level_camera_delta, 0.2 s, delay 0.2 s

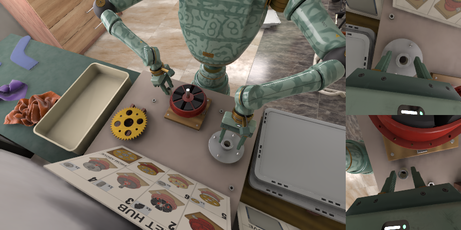R -84 714 556, 28 95 -13, -40 -1 -92, 40. L 164 664 237, -19 89 -41, -91 0 42, 60. Base. Camera 755, -8 87 49, 100 9 0

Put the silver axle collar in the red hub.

R500505501 L500500500 B500500500
